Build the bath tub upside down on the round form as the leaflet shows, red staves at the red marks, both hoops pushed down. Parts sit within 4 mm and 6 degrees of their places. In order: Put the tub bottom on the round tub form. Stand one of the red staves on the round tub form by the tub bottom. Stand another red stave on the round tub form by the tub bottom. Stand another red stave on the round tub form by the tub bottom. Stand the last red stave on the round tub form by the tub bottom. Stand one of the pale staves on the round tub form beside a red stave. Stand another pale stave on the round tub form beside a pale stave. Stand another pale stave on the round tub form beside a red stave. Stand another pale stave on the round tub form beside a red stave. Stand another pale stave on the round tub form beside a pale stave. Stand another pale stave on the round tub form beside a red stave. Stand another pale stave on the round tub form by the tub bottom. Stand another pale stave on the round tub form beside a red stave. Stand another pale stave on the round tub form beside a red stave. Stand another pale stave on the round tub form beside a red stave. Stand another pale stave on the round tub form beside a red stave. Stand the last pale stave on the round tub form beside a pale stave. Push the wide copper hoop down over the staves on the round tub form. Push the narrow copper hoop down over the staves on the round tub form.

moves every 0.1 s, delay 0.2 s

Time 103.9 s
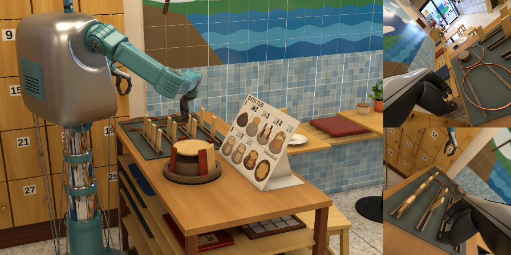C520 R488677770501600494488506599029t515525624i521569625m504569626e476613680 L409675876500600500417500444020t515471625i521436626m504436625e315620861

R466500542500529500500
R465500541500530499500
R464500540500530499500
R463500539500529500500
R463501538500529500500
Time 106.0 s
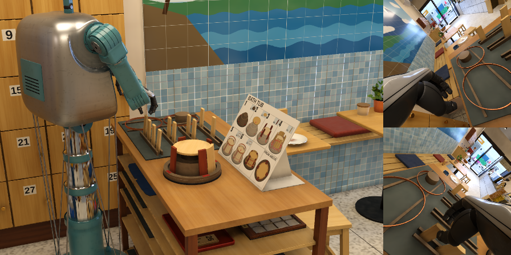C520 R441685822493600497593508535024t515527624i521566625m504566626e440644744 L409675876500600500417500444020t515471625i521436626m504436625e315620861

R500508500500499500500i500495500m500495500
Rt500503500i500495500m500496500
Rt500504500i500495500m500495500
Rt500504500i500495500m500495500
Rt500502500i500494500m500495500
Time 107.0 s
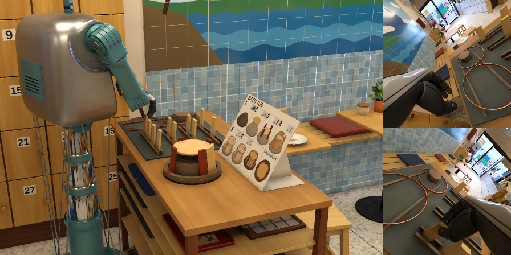C520 R441689822492600498593508536007t515534624i521556625m504556625e439645742 L409675876500600500417500444020t515471625i521436626m504436625e315620861

R501455500500483500500t501513496e521491501
R504449498500477500500e529487499
R510450495500474499500
R522456491500473499500
R533466486500472500500e545480479
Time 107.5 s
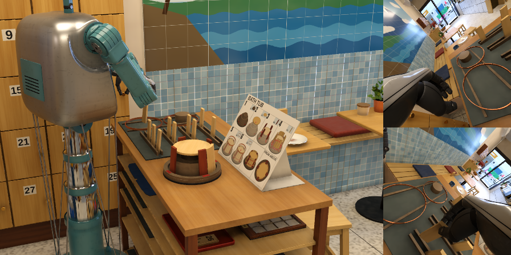C520 R443668821493600496581508559006t515535624i521556625m504556625e447641743 L409675876500600500417500444020t515471625i521436626m504436625e315620861

R543479482500472500500e546479467
R548491480500473500500
R549497479500473500500
R549499479500472500500
R550500479500472500500
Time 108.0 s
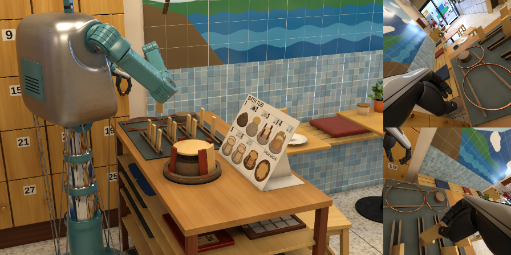C520 R463655813497600494542507590006t515535624i521556625m504556625e468632729 L409675876500600500417500444020t515471625i521436626m504436625e315620861

R551500479500473501500
R550500479501473501500
R549500478501473500500
R547501476501473500500
R545502472500472500500
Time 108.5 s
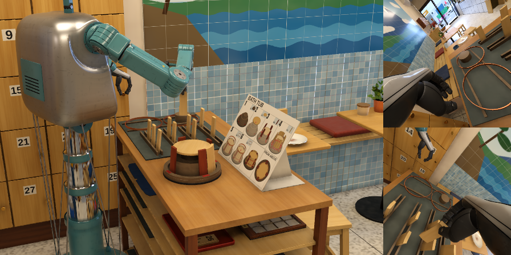C520 R489655801500600494493506600006t515535624i521556625m504556625e480621713 L409675876500600500417500444020t515471625i521436626m504436625e315620861

R542504468500472500500
R539505464500472499500
R534507460501472499500
R530509457501472500500
R524511454500472500500
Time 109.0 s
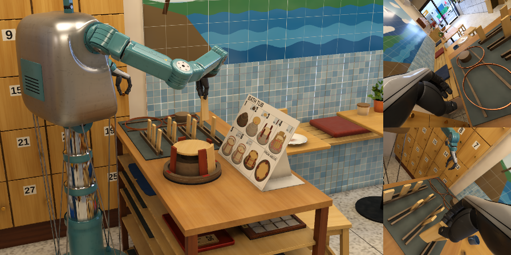C520 R510656787502600495450505586006t515535624i521556625m504556625e484613712 L409675876500600500417500444020t515471625i521436626m504436625e315620861

R518512452499472499500
R512513449499472499500
R507513448499472500500
R503514447499472500500
R500515447499472500500
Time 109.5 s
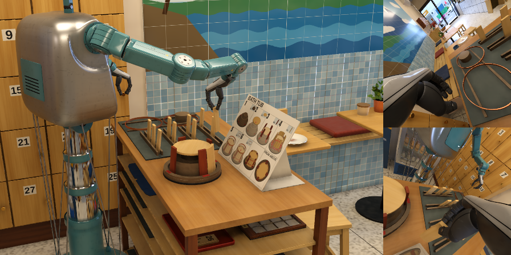C520 R522663759504600499412504547006t515535624i521556625m504556625e487608713 L409675876500600500417500444020t515471625i521436626m504436625e315620861

R498516447499472500500
R498516448499473500500e499499477
R498518450499477500500
R498521456499483500500
R498524470499491500500
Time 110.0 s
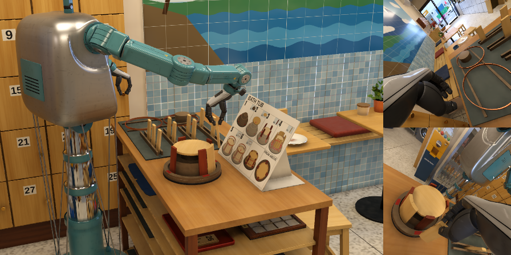C520 R522671732503600501400503499006t515535624i521556625m504556625e486608704 L409675876500600500417500444020t515471625i521436626m504436625e315620861

R498523485500497500500
R498516495
R499507499
hold
hold
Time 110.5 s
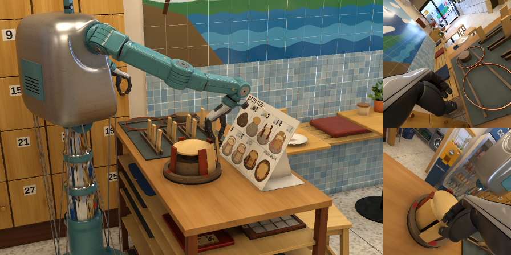C520 R521681721503600501401503488006t515535624i521556625m504556625e485610699 L409675876500600500417500444020t515471625i521436626m504436625e315620861

R496503499500499500500
R492506497501499500500
R490507497
R490506498
R493507499
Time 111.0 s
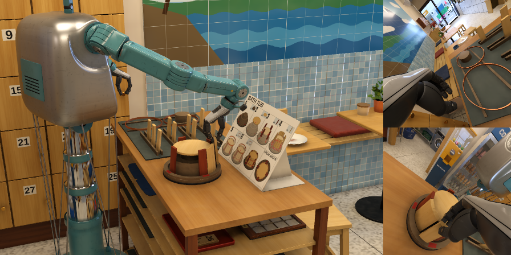C520 R519683720503600502401504487006t515535624i521556625m504556625e484611697 L409675876500600500417500444020t515471625i521436626m504436625e315620861

R497508499
R499506500
hold
R500501500
hold
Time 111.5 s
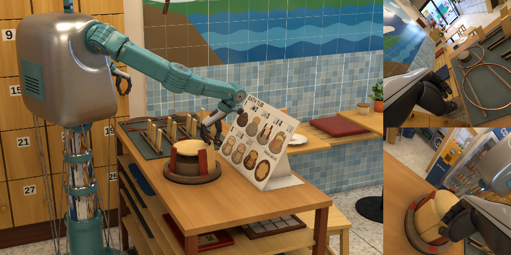C520 R517686720503600502401503487006t515535624i521556625m504556625e483613694 L409675876500600500417500444020t515471625i521436626m504436625e315620861

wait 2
Rt501507498i500496498m500497498
Rt501500500i500499500m500499500
Rt500499500i500501500m500501500
Rt500499500i500502500m500502500
Rt500498500i500502500m500503500
